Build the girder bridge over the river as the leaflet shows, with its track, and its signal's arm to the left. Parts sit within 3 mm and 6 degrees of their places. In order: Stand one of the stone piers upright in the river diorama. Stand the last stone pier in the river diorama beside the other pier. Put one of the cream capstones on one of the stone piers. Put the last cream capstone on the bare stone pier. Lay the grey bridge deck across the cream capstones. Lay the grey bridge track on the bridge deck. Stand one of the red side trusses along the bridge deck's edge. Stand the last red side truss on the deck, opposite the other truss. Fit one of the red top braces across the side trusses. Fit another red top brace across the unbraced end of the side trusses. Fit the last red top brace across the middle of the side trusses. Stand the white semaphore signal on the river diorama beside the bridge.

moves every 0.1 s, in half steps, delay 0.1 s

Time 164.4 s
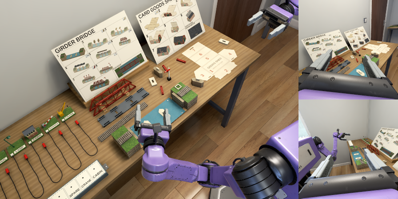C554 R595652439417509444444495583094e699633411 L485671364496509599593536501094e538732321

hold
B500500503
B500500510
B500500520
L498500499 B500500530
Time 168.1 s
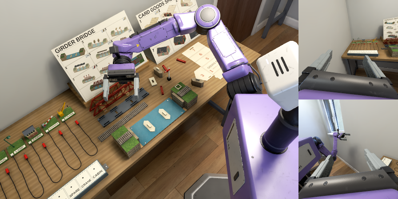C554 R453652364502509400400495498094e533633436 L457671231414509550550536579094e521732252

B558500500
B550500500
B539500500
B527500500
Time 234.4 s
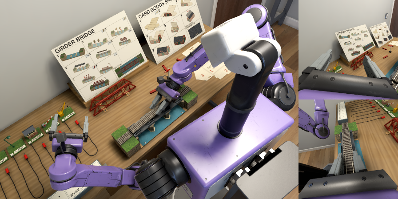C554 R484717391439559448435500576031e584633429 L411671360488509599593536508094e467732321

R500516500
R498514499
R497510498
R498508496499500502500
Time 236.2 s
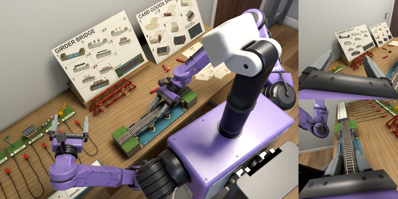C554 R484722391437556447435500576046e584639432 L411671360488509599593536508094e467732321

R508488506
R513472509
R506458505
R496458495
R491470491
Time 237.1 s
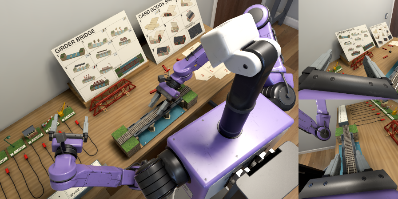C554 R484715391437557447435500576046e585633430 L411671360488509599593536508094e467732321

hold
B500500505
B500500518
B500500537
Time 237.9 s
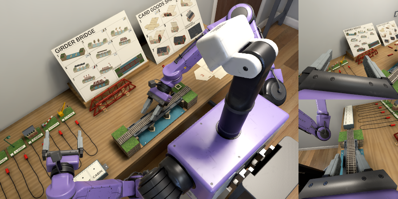C554 R475715381445557438425500567046e570633434 L406671340474509596591536521094e467732309

B500500545
B500500527
L501500504
R502500503 L502500506
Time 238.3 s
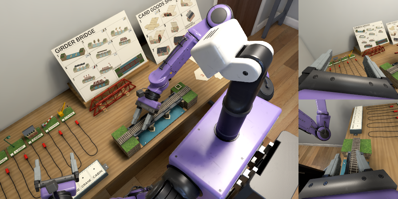C554 R466715370454557432417500556046e553633435 L405671320462509592587536533094e469732298

hold
hold
hold
hold
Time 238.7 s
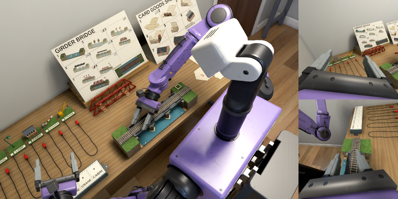C554 R467715371454557432417500556046e554633436 L405671321462509592587536533094e469732299

R489484519500502500500
R479468542500504500495
R463460573500508500500
R452464594500510500487
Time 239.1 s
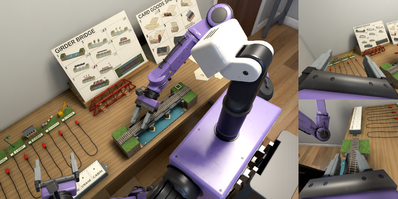C554 R466713373454557432418500557046e554632435 L405671321462509592587536533094e469732299

R441472610500512500500
R438480618501514502482
R434486620501516502500
R434490620501516502500
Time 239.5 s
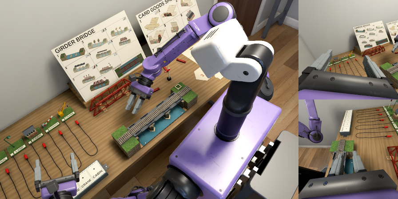C554 R457708389450557435421500561028e555631434 L405671321462509592587536533094e469732299

R433494619500516500500
R433498619498518501500
R433502619498518501500
R433506619501518502500
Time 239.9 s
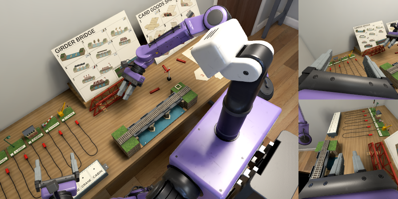C554 R447706408444557440427500568028e550634435 L405671321462509592587536533094e469732299

R431510616501516502500
R431516610501514502500
R433524593
R439532571501508502500
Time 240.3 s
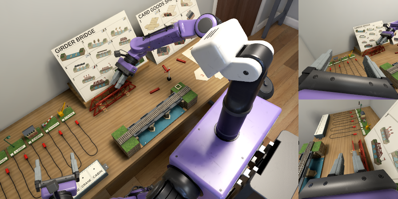C554 R436708427439556445433500574028e542642434 L405671321462509592587536533094e469732298

R458528543
hold
hold
hold
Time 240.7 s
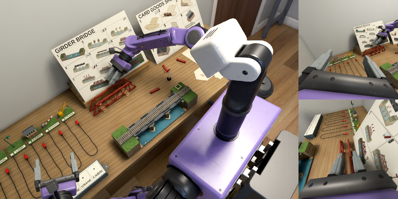C554 R428712436437556447435499576028e534652432 L405671321462509592587536533094e469732298

R500500500500500500500
hold
R499500498
hold
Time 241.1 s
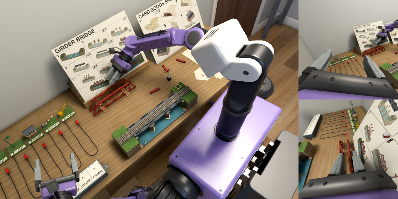C554 R428712436437556447435499576028e534653432 L405671321462509592587536533094e469732299

hold
R491524492
R480546485
R474560480
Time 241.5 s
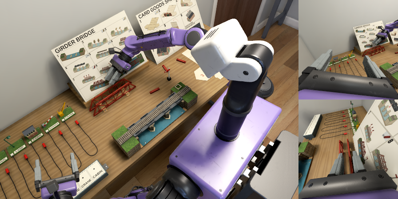C554 R428713436437556447435499576028e534653432 L405671321462509592587536533094e469732299

R474556480
R481544482
R487532487500502500500
hold
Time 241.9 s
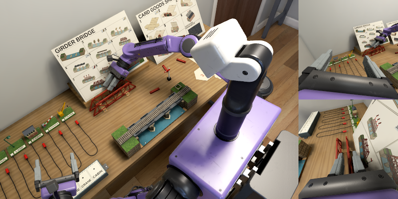C554 R424722433437556447435499576028e529660429 L405671321462509592587536533094e469732299

hold
hold
R500502500500500500472
R500500500
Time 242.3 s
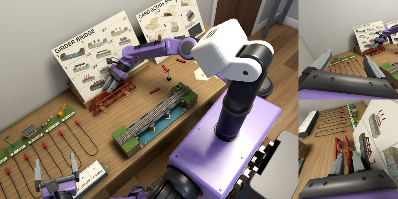C554 R423724432436556447436499577028e528661429 L405671321462509592587536533094e469732299

hold
hold
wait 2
R500480500
R500458500
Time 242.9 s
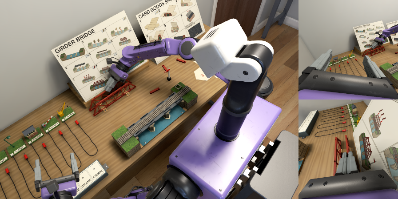C554 R423724432437556447436499576005e528662429 L405671321462509592587536533094e469732299

R503432500
R510416497
R530404484
R552400469
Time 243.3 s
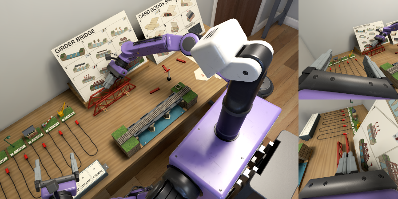C554 R423715432436556447436499577005e530655429 L405671321462509592587536533094e469732299

R577410455
R595426443e604400522
R606444434
R611460428
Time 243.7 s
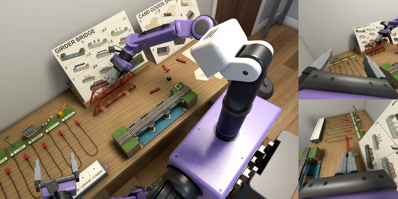C554 R433701426436556448436499577005e542638432 L405671321462509592587536533094e469732299

R614472425
R616482421
R616492421499496498500
R616500421
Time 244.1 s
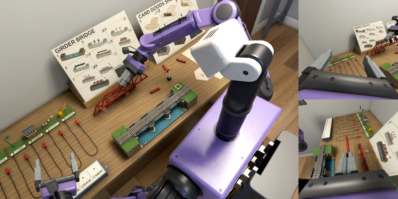C554 R450695415436556448436499577005e560627434 L405671321462509592587536533094e469732299

R613510424
R607520426
R592528435
R576536448
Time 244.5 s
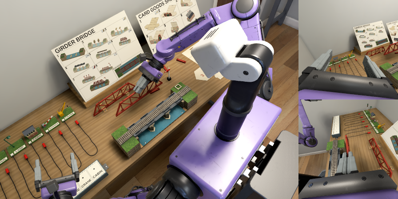C554 R468696403437556447435499576005e576623434 L405671321462509592587536533094e469732299

R556542461
R537544473
R522532485
hold
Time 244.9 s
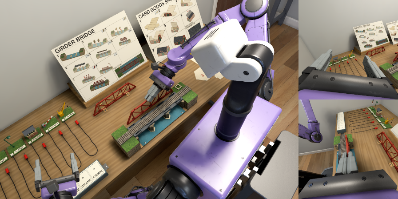C554 R479702395437556446435500576005e583625435 L405671321462509592587536533094e469732299

R503506498
hold
hold
hold
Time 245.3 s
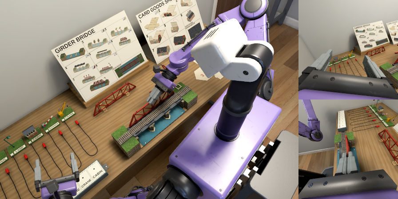C554 R480704394437556446435500576005e583626436 L405671321462509592587536533094e469732299

R501502502
R501504502499502498500
R501508502
R500512500
R500516500500500500500
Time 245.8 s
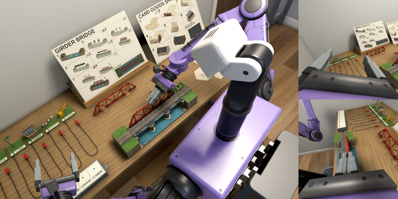C554 R480705395437556446435500576005e583627436 L405671321462509592587536533094e469732299

R500518500
R500514500
hold
hold
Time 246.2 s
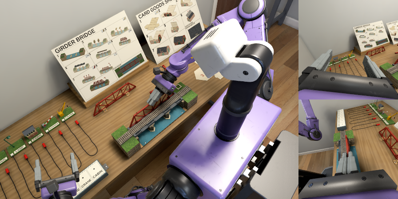C554 R480708395437556446435500576005e582628437 L405671321462509592587536533094e469732299

hold
hold
R500502500500500500515
hold
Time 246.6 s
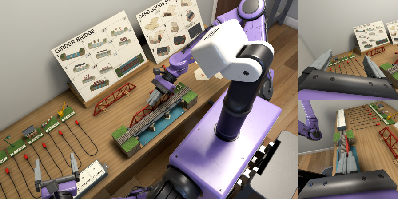C554 R480708395437556446435500576009e582629437 L405671321462509592587536533094e469732299

hold
R500500500
hold
hold
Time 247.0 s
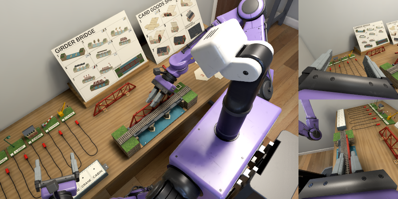C554 R480708395437556446435500576020e582629437 L405671321462509592587536533094e469732299

hold
hold
hold
hold
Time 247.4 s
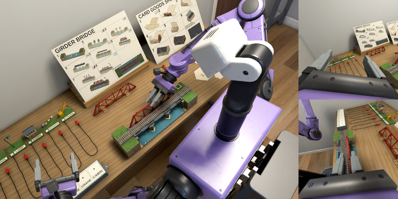C554 R480708395437556446435500576020e582629437 L405671321462509592587536533094e469732299

hold
hold
hold
R508482507
